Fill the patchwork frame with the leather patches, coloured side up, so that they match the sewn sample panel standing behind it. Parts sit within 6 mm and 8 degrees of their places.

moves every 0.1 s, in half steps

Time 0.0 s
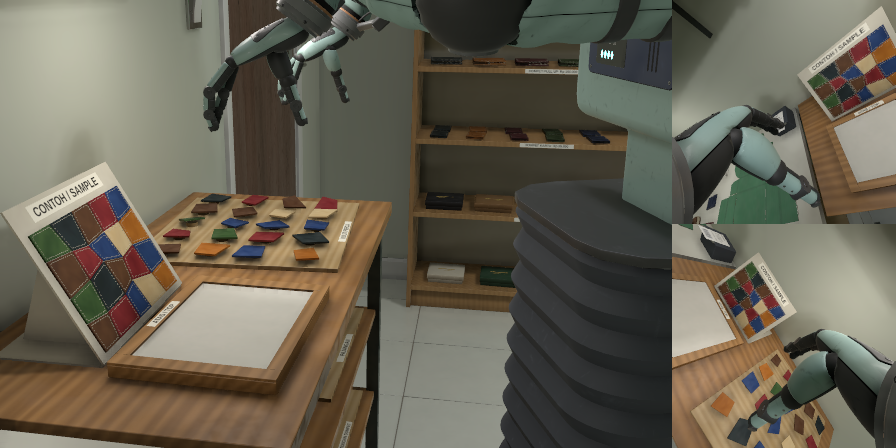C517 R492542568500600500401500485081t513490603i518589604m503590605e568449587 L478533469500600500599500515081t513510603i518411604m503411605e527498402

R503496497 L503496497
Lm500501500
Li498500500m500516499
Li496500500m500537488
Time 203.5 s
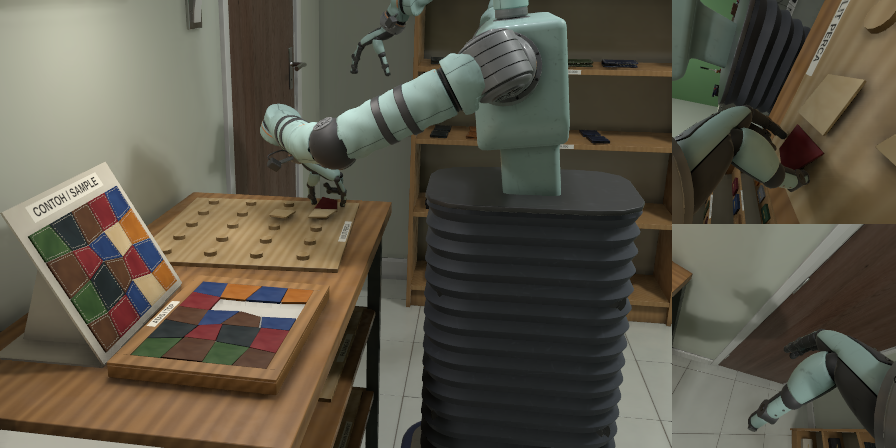C517 R522549735500600500419500558081t513490603i518589604m503590605e609475734 L496611656503595530402498519032t512491604i513429606m505463562e501564584

Li500503500
Lt501496500i500503500
Lt501496500i500504500
Lt500496500i500505500
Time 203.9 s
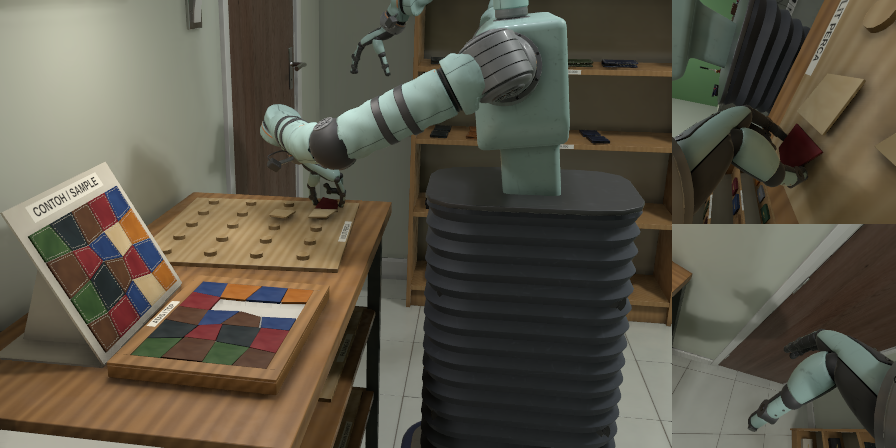C517 R522549735500600500419500558081t513490603i518589604m503590605e609475734 L496612656503595530402498519026t513487604i513432606m505463562e501564584

Lt500496500i500505500
L503496497499500498500t500499500i500502500
Lt500495499i500506499m500500499
Lt501494499i501506499m500500497
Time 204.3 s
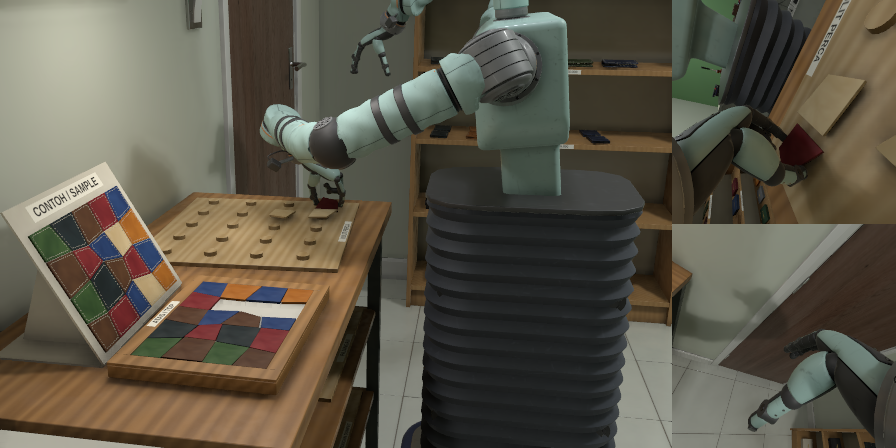C517 R522549735500600500419500558081t513490603i518589604m503590605e609475734 L496612655504595529402498519025t513486605i513434606m505463562e501564584

L500494497t501492499i501508499
L501482494m500500497
L501470492501496502500t500492499m500500497
L496462464500478500500
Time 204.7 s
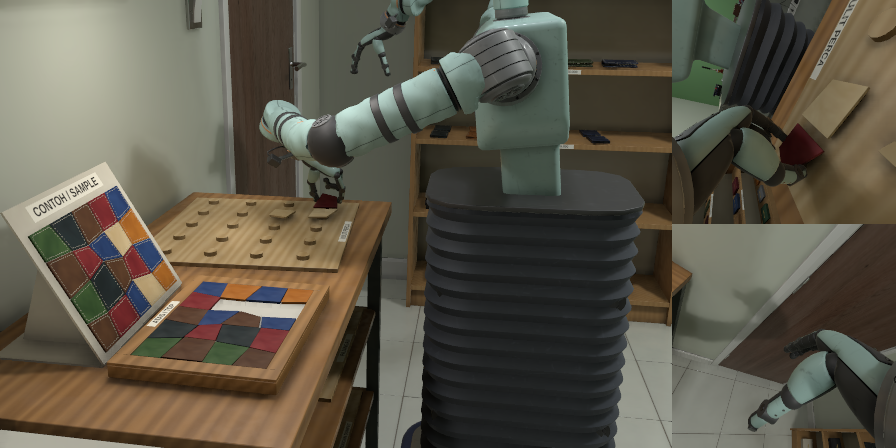C517 R522549735500600500419500558081t513490603i518589604m503590605e609475734 L496608655503595530402498517023t513485604i513435605m505463558e499563582

L489460431500458500500m500500497
L487466407500444500500
L485474392499436498500
L484480388499434498500e539508363
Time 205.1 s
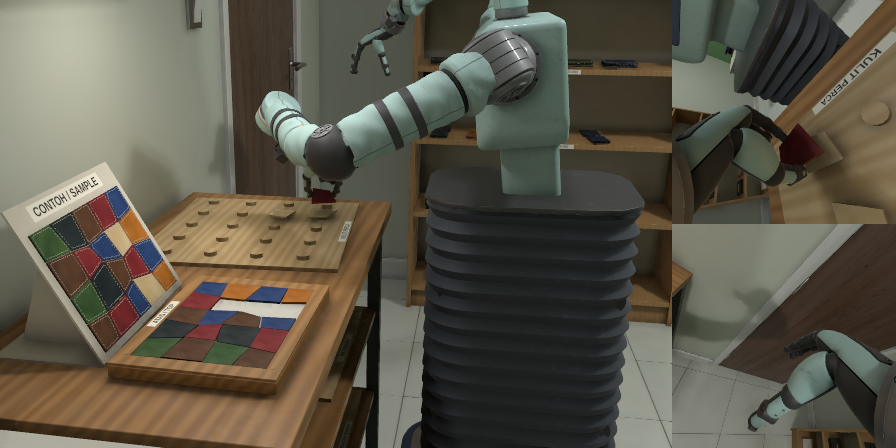C517 R522549735500600500419500558081t513490603i518589604m503590605e609475734 L493601636491596528403497477023t513485604i513435606m506463555e501563555

L484484391499434498500
L483488392499434498500
L483492392499432498500
L483492392500432497500
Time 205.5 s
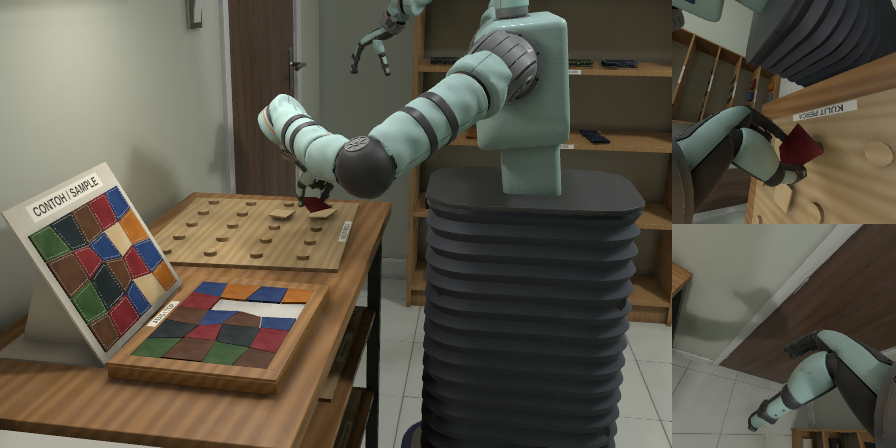C517 R522549735500600500419500558081t513490603i518589604m503590605e609475735 L488599611479596519427498431023t513485604i513435606m506463555e514562526

L483494392500434497500
L483496392499434498500
L482496395499434498500
L482496395499434498500
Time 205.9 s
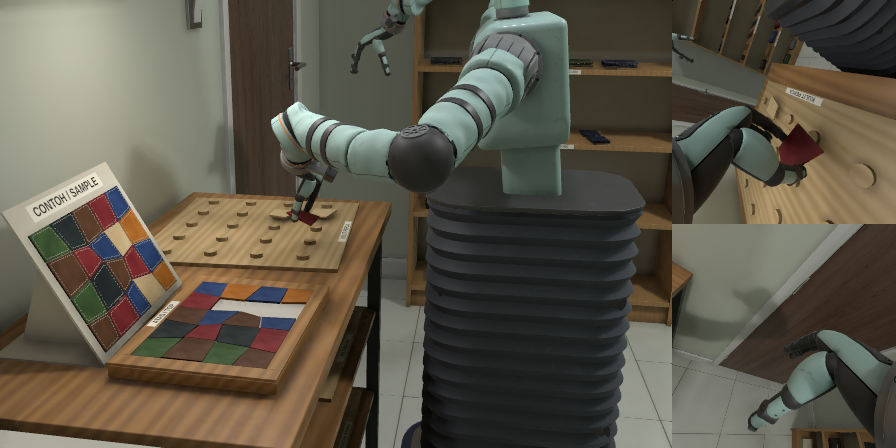C517 R522549735500600500419500558081t513490603i518589604m503590605e609475735 L484598587473596507471499404023t513485604i513435606m506463555e532553507

L481498396499434498500e573448450
L480498395499434498500e568444459
L481500393500434500500e558436470
L481502393500432500500e552438478
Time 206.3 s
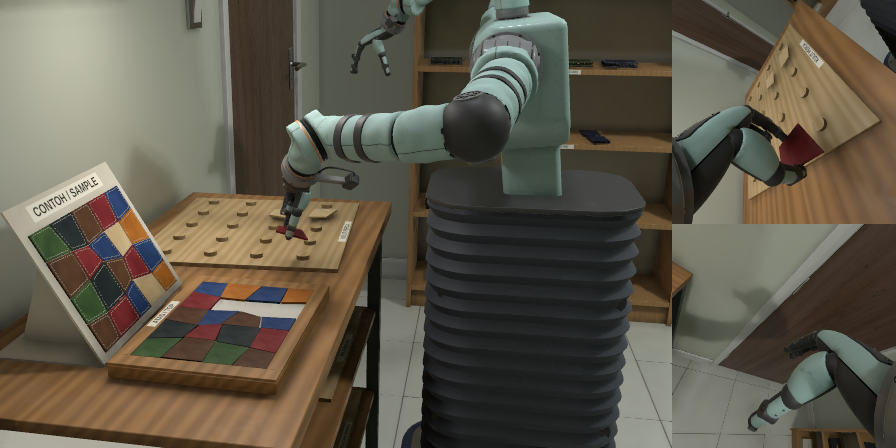C517 R522549735500600500419500558081t513490603i518589604m503590605e609475734 L479598562475597493522499403023t513485604i513435606m506463555e548539497

L480502395499432498500
L480504395499432498500
L481508393498432501500
L480510392498432501500e529496494
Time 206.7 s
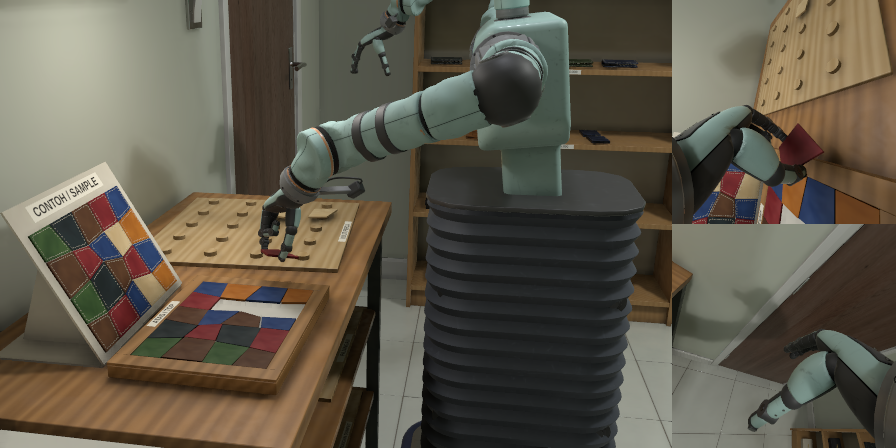C517 R522549735500600500419500558081t513490603i518589604m503590605e609475735 L475600538483597482568498427023t513485604i513435606m506463555e555527495

L480512392499434498500e526526494
L482516400499440498500e519536497
L485518416500448500500e512534498
L490518441498462501500
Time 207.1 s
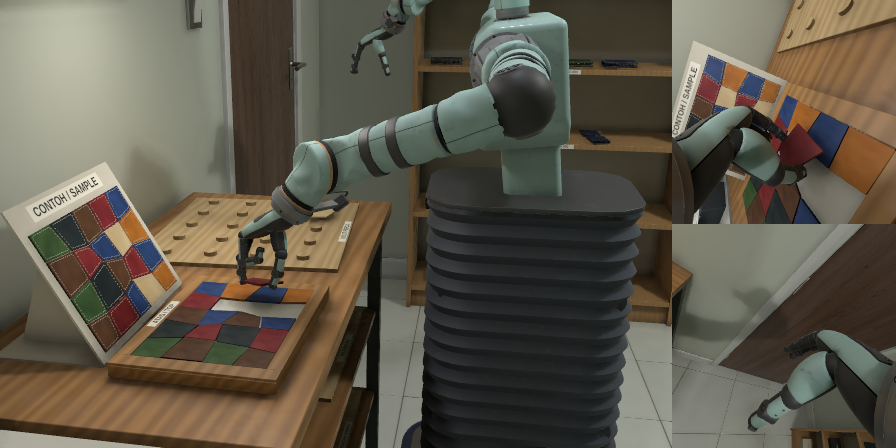C517 R522549735500600500419500558081t513490603i518589604m503590605e608475735 L471604517493597477593498464023t513485604i513435606m506463555e559533494

L493518464497476500500
L497514481497486500500
L499506493
L503502497
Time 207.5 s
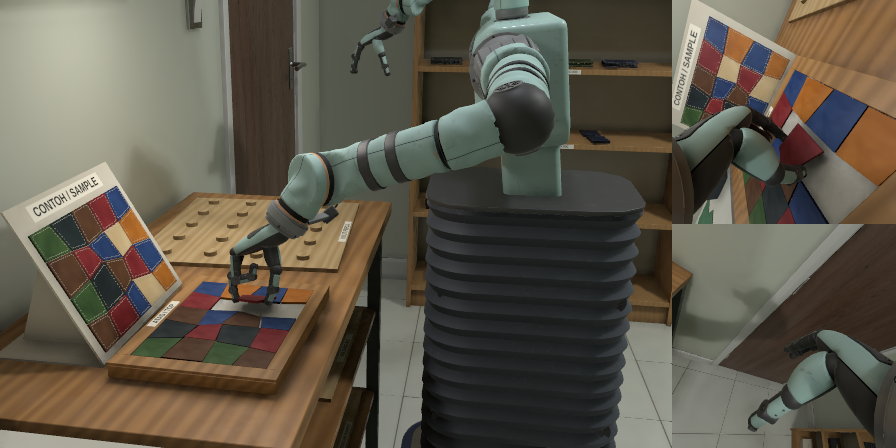C517 R522549735500600500419500558081t513490603i518589604m503590605e609475734 L469607512496597475597498475023t513485604i513435606m506463555e559538494

L503500500500500500500t502493499i500507499m500499499
hold
hold
hold
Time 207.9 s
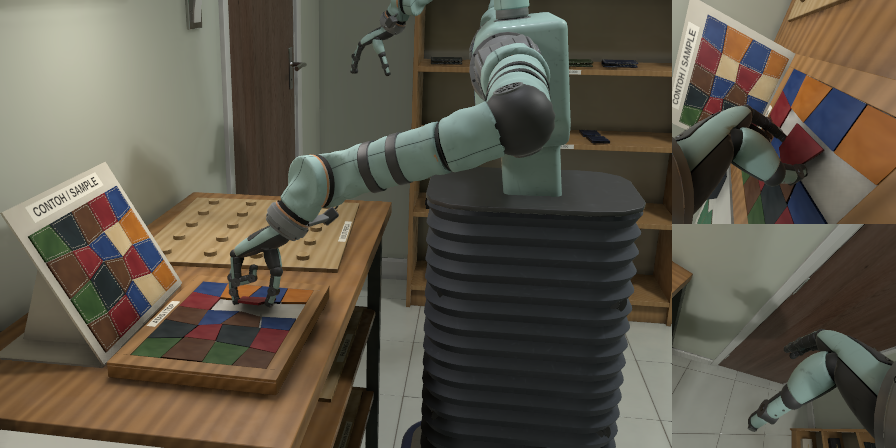C517 R522549735500600500419500558081t513490603i518589604m503590605e609475734 L470607511496597476597498475024t514485604i512435605m505462554e559538494

hold
hold
L503494503t499493499
hold
hold
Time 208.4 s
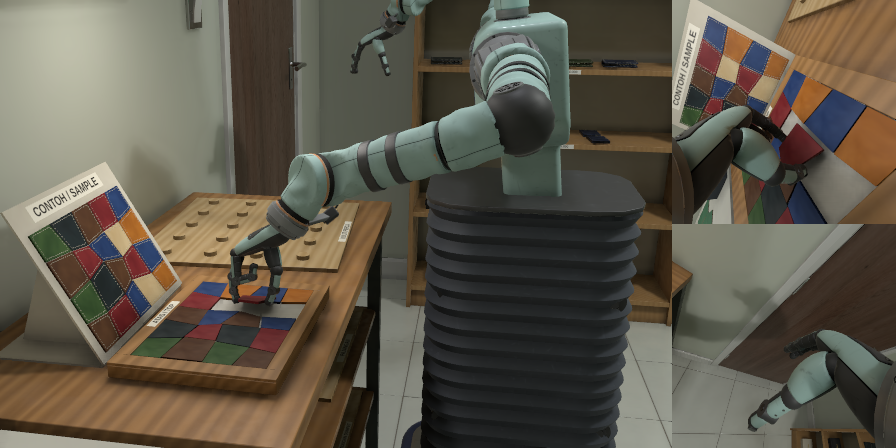C517 R522549735500600500419500558081t513490603i518589604m503590605e609475734 L470607512496597475597498475024t513485604i512435605m505462554e559538494

hold
L508502501501504502500
L513504500503506503500
L510506499
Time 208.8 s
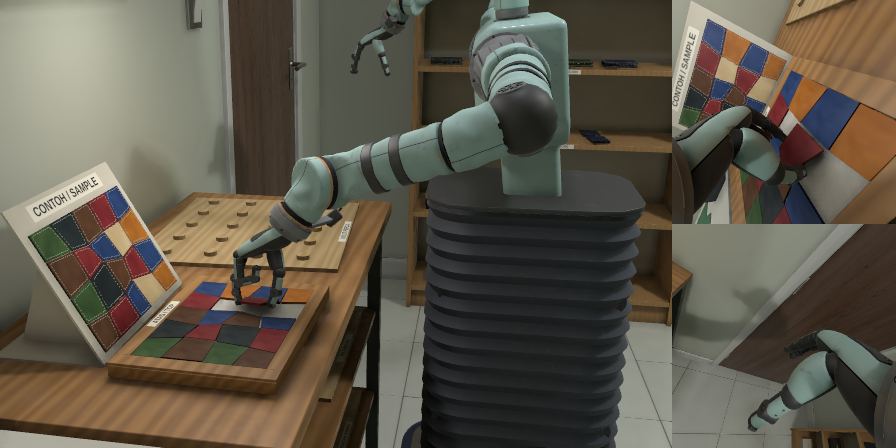C517 R522549735500600500419500558081t513490603i518589604m503590605e609475734 L471608512494597477596499473024t513485604i512435605m505462554e560538494

L504506502
hold
L500498503
L501496504
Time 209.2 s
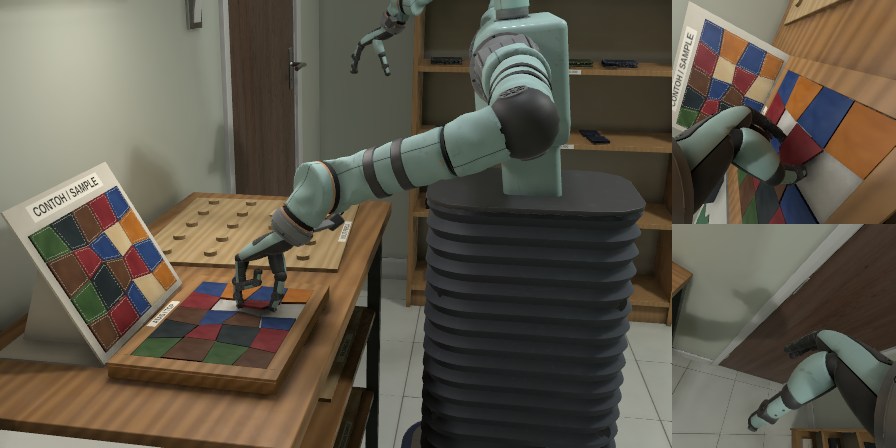C517 R522549735500600500419500558081t513490603i518589604m503590605e609475734 L471609512494597477596499473024t513485604i512435605m505462554e560539494

hold
L503496503
L503496503500502500500
hold
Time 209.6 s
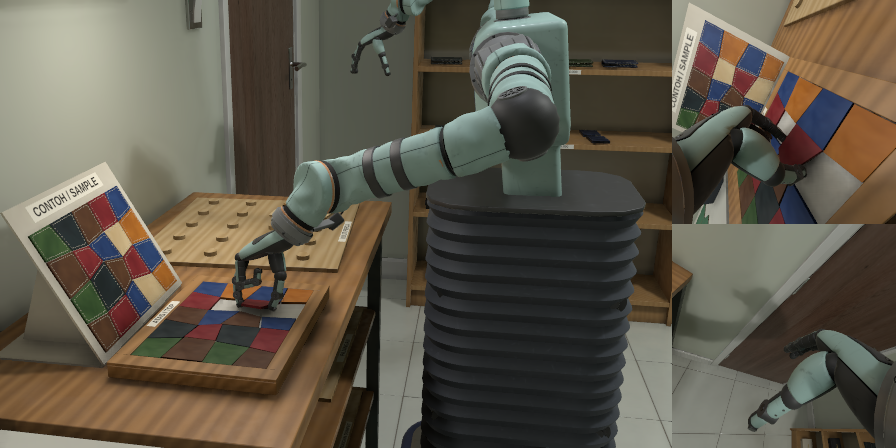C517 R522549735500600500419500558081t513490603i518589604m503590605e609475734 L471609513494597477596499472024t513485604i512435605m505462554e560539494

hold
Lt500495499i501505499
Lt500498500i500502500
Lt500501500i500499500
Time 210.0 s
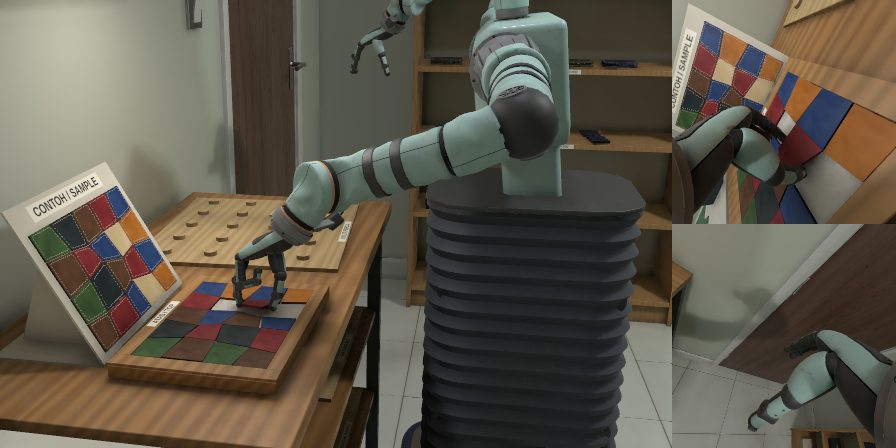C517 R522549735500600500419500558081t513490603i518589604m503590605e609475734 L471609513494597477596499472024t513485604i512435605m505462554e560539494

Lt500501500i500499500
Lt500502500i500498500
Lt500502500i500498500
Lt500506500i500495500m500500501
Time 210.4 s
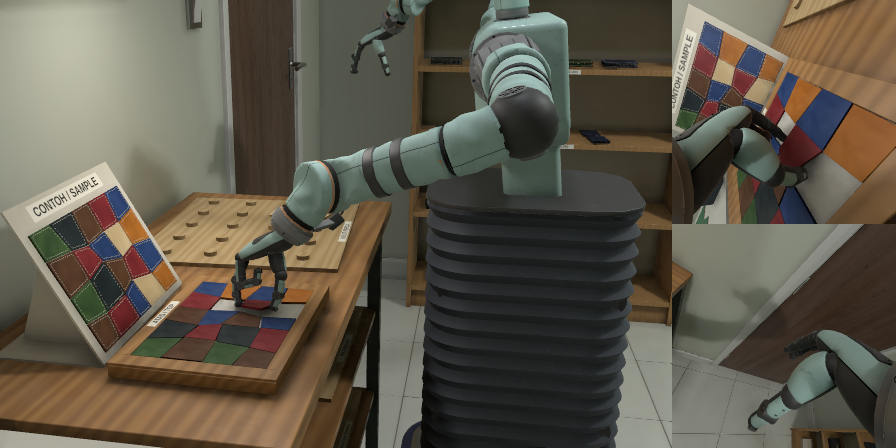C517 R522549735500600500419500558081t513490603i518589604m503590605e609475734 L471609513494597477596499472028t512488604i512432605m505462554e560539494

Lm500501504
Li501497500m500501506
Lm500501506
Lm500500504
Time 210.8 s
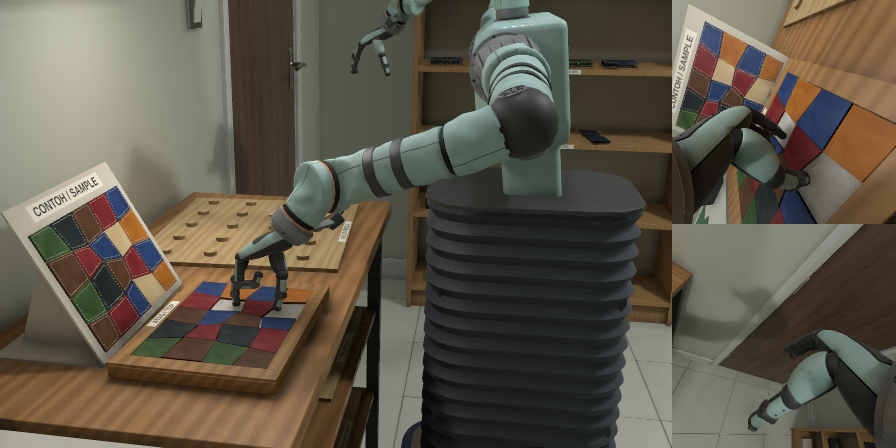C517 R522549735500600500419500558081t513490603i518589604m503590605e609475734 L471609513494597477596499472034t512493604i512429605m505464560e560539494

hold
Lm500500501
Lm500500501
hold
L503494500t500503500i500497500
L503482503t500508500i500492500
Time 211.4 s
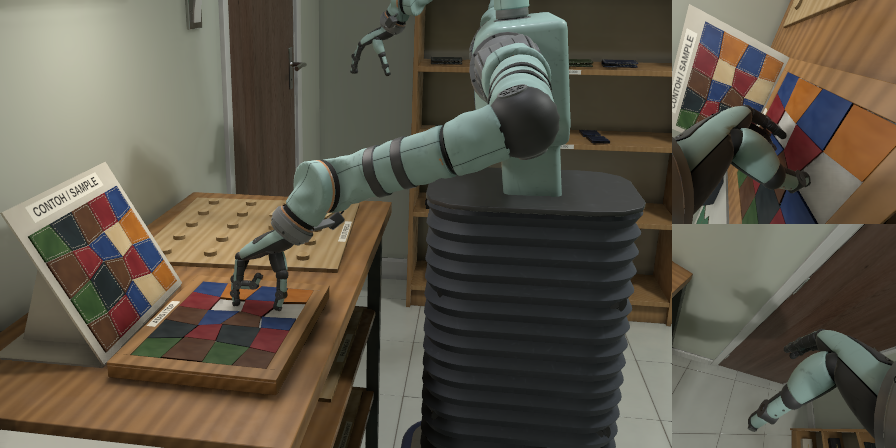C517 R522549735500600500419500558081t513490603i518589604m503590605e609475734 L471609513494597477596499472036t512494604i513427605m505463562e560539494

L503470510500502500500t500511500i500489500
L508464540503512500500
L513462572504524499500
L518468597506530498500
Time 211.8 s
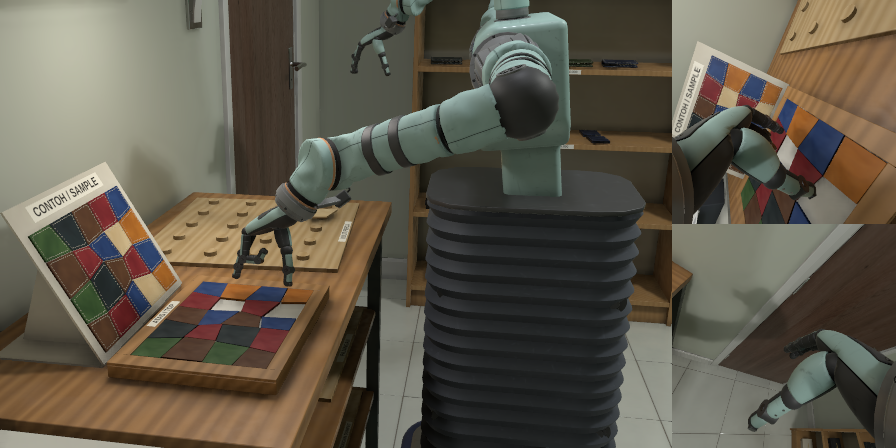C517 R522549735500600500419500558081t513490603i518589604m503590605e608475734 L473602524492598480592499460051t512504604i513417605m505463562e560532494

L521476610506534498500
L523482614506536498500e474504503
Re502502499 L521486615507536496500e467520507
L519488617506538495500e461532509
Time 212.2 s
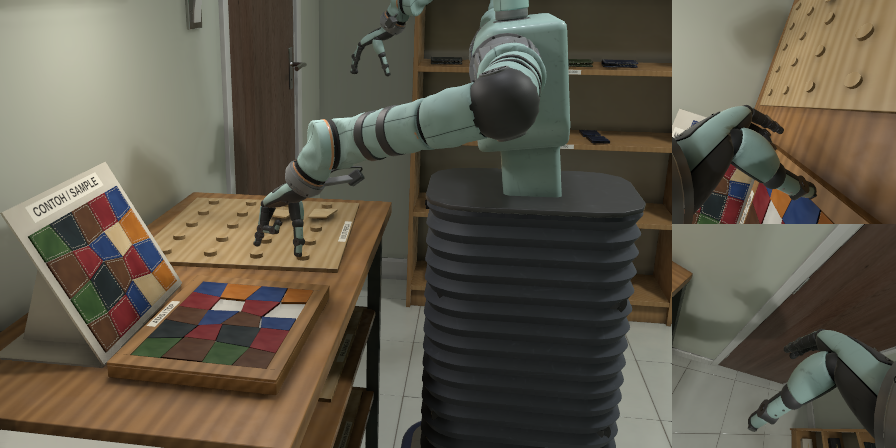C517 R522549735500600500419500558081t513490603i518589604m503590605e609475734 L477599550490598486578499437051t512504604i513417605m505463562e554533495

L519490617506538495500e455546514
L522492617506538495500e450560521
L521494618506538495500
L521496618506536495500
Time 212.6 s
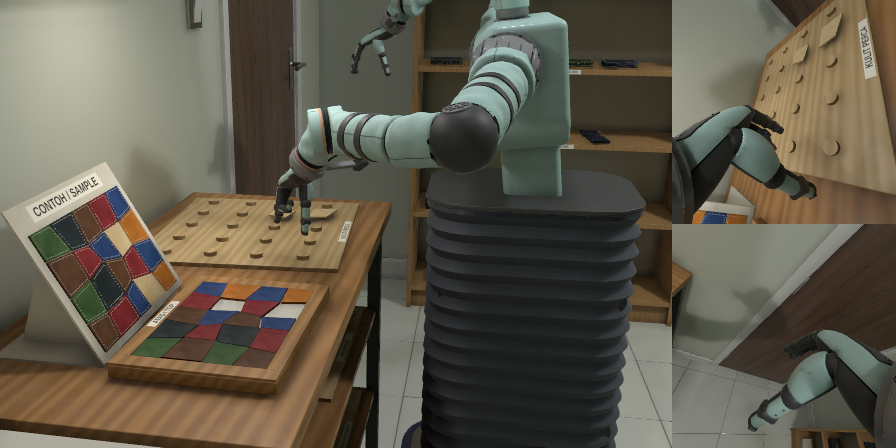C517 R522549735500600500419500558081t513490603i518589604m503590605e609475734 L481598575490599492557499418051t512504604i513417605m505463562e543545500

L521496618506536495500
L519498617505538493500
L519500617503538495500
L519502617503536495500
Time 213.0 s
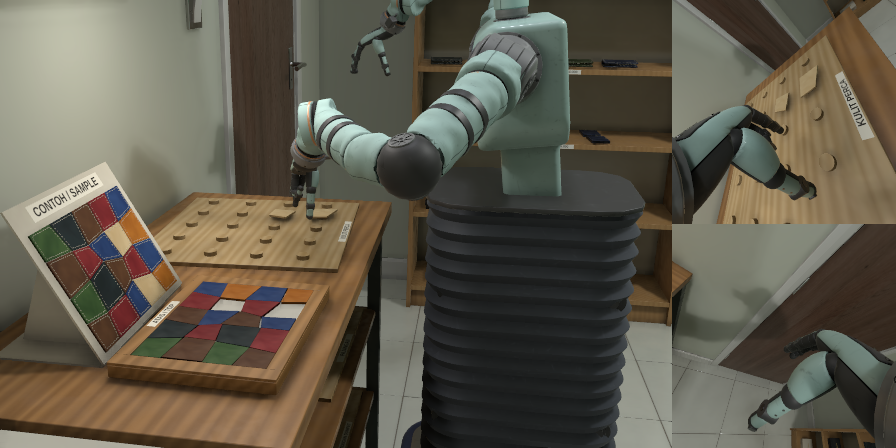C517 R522549735500600500419500558081t513490603i518589604m503590605e609475734 L485598602493600497532499405051t512504604i513417605m505463562e526558512

L519504617505536493500e433548588
L521506615503536495500e439544595
L520510611501536494500e446534597
L517512595501530494500
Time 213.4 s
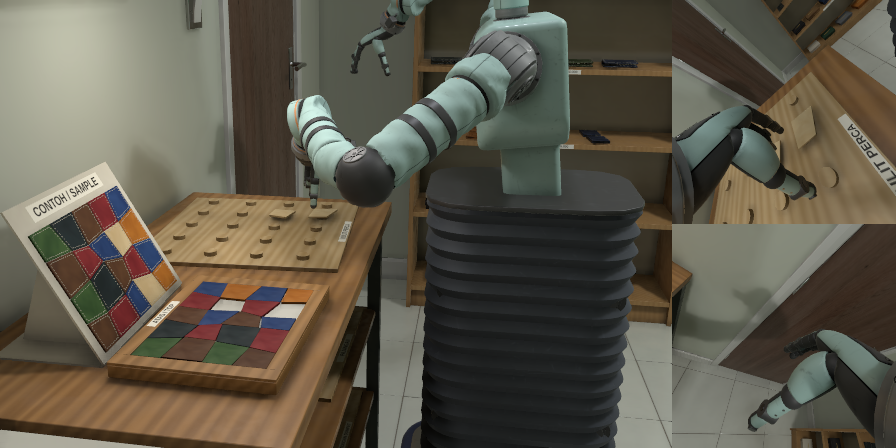C517 R522549735500600500419500558081t513490603i518589604m503590605e609475734 L489601627498600499505499400051t512504604i513417605m505463562e512567533

L513514575502524496500
L510514549503516497500
L507512528502508499500
L505510512502504499500
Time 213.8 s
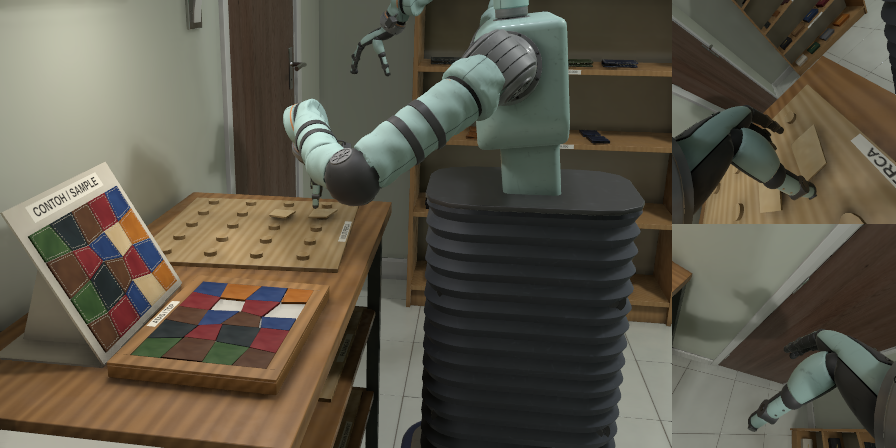C517 R522549735500600500419500558081t513490603i518589604m503590605e609475734 L491604637500600499494499400051t512504604i513417605m505463562e508570545

L503506503
L502500499501500502500
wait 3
L502498499
hold
L500498497
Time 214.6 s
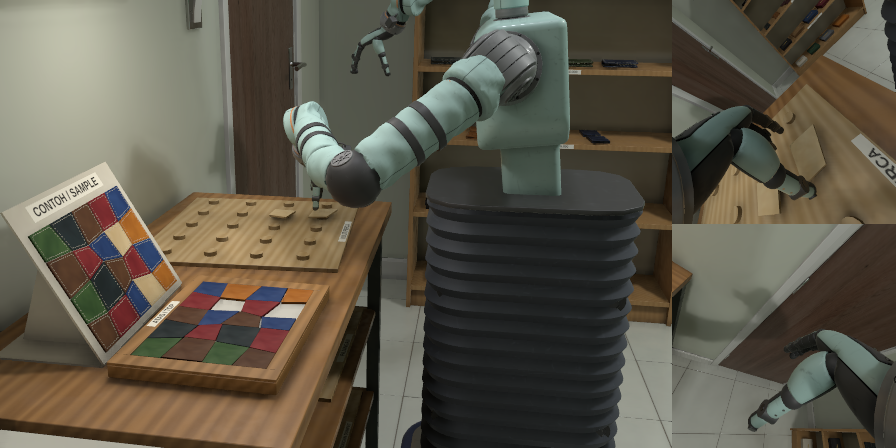C517 R522549735500600500419500558081t513490603i518589604m503590605e609475734 L491605638500600500494500400051t512504604i513417605m505463562e508571546

hold
hold
hold
L510512499t500494500i500505500
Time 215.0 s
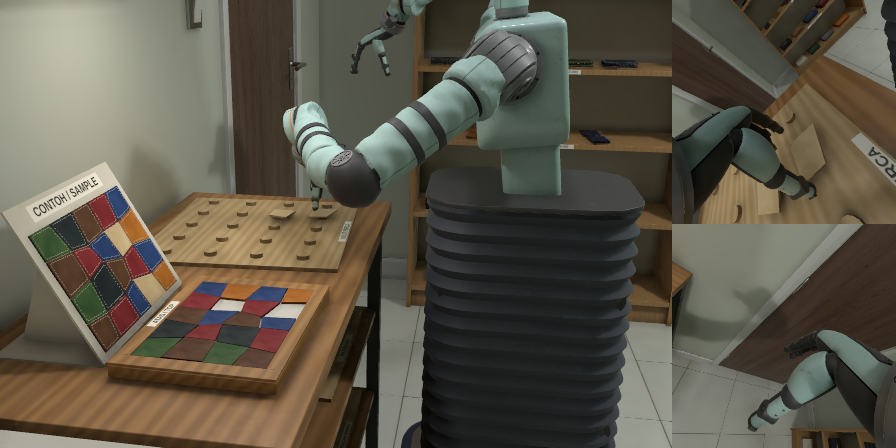C517 R522549735500600500419500558081t513490603i518589604m503590605e609475734 L491606638500600500494500400051t512504604i513417605m505463562e508571545

L518524500
L517524499
L512520498t500495500i500504500
L507512499t500494500i500504500
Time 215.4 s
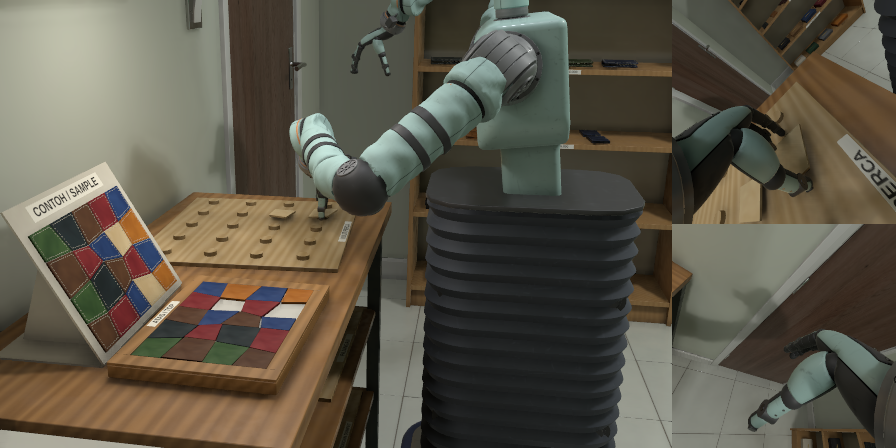C517 R522549735500600500419500558081t513490603i518589604m503590605e609475734 L494611638500600500494500400041t512497604i513423605m505463562e511574545

L502504499i500505500
L502500499t500496500i500504500
Lt500496500i500504500
Lt501500500i500505500
Lt500498500i500503500
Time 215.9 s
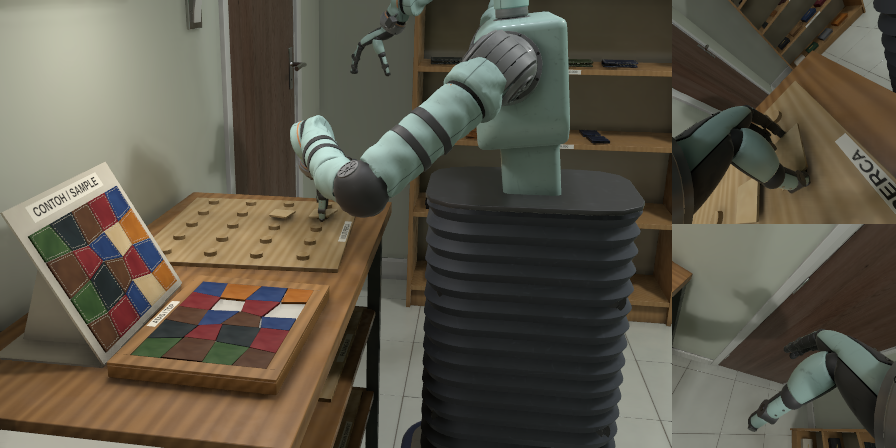C517 R522549735500600500419500558081t513490603i518589604m503590605e609475734 L494612638500600500494500400035t512493604i513428605m505463562e511575545

Lt501494500i501506500m500500497
Lt500493500
L500494497t500492500i500507500
L500482497t500492500i500507500m500500497
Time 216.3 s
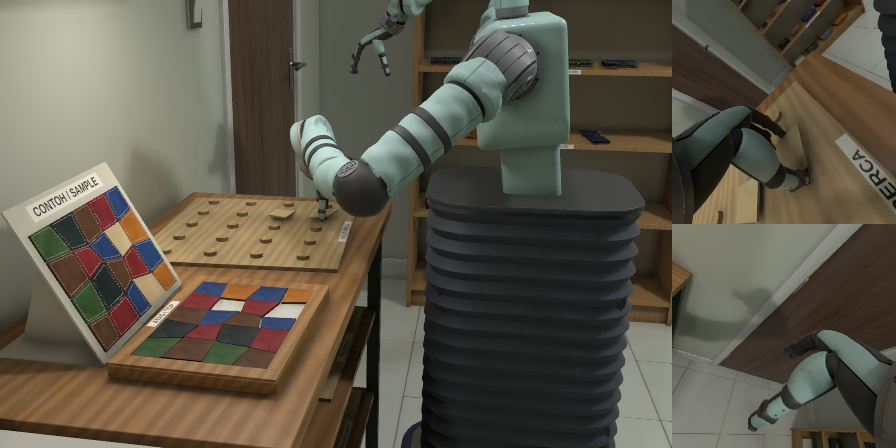C517 R522549735500600500419500558081t513490603i518589604m503590605e609475734 L494612638500600500494500400034t513492604i513429605m505463559e511574545

L501468492500494497500
L498460463499474496500m500500497
L494460434498454494500m500500497e520480436
L493466414499442490500e534482422
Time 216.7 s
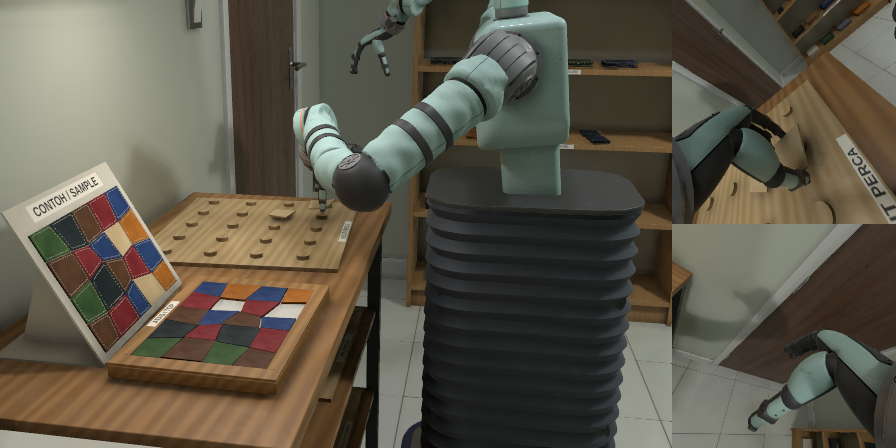C517 R522549735500600500419500558081t513490603i518589604m503590605e609475734 L493604630503600500513499401033t513492605i513429605m506463556e512570537

L493476404499436490500
L490482401499432490500
L489484402502432490500
L490488404504432489500
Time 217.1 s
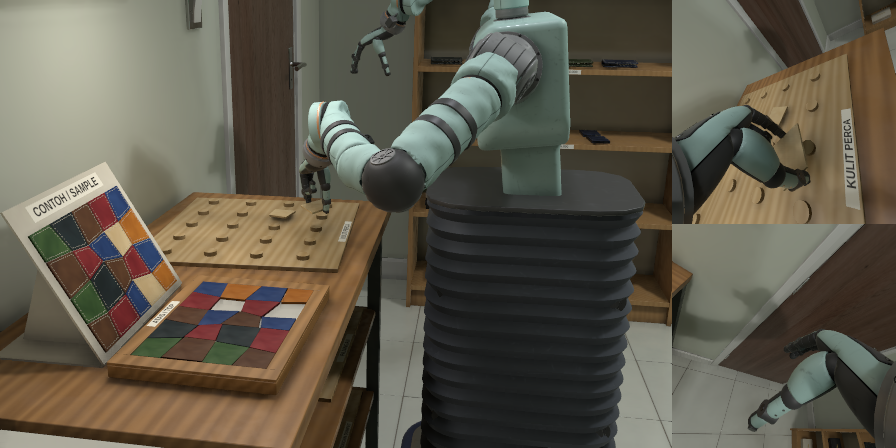C517 R522549735500600500419500558081t513490603i518589604m503590605e609475734 L491600609510599504560498420033t513492605i513429605m506463555e523564518

L492490403505432491500e564468436
L493492401504432492500e568466441
L493494401505432493500
L492496403508432494500
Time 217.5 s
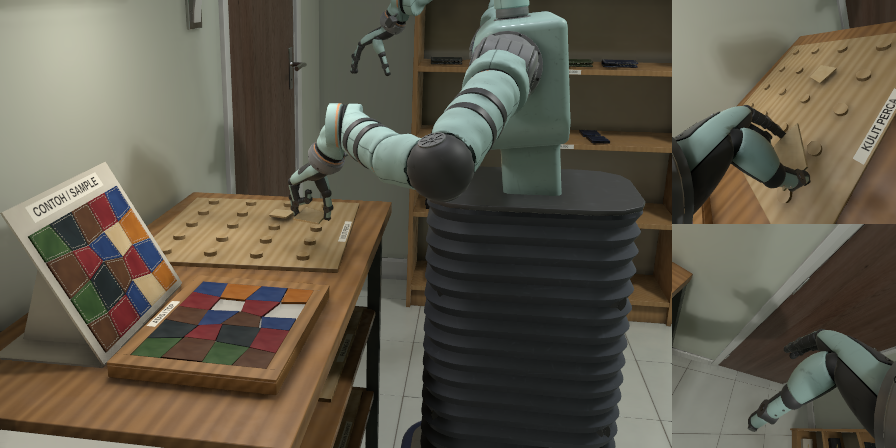C517 R522549735500600500419500558081t513490603i518589604m503590605e609475735 L489598587512598515592495461033t513492605i513429605m506463555e538555505

L492498403508432494500
L493498401509430495500
L493498401509430498500
L493500401509432498500e553470482
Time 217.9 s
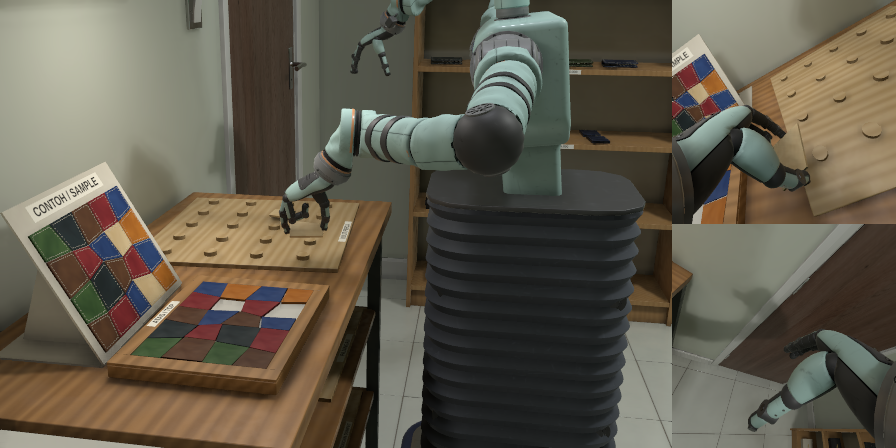C517 R522549735500600500419500558081t513490603i518589604m503590605e608475735 L487598566504596527599492513033t513492605i513429605m506463555e552544497

L493502401509432498500e551484486
L495502400508430501500
L496504402508430504500
L496506402508430504500
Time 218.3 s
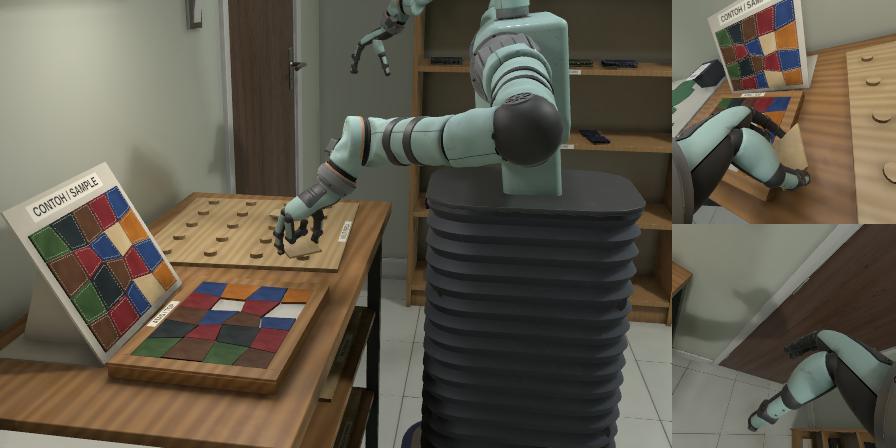C517 R522549735500600500419500558081t513490603i518589604m503590605e608475735 L485599544488594533580489560033t513492605i513429605m506463555e563542494

L496506402508430504500
L494510403507430505500
L494514406505430506500
L498516416504438507500
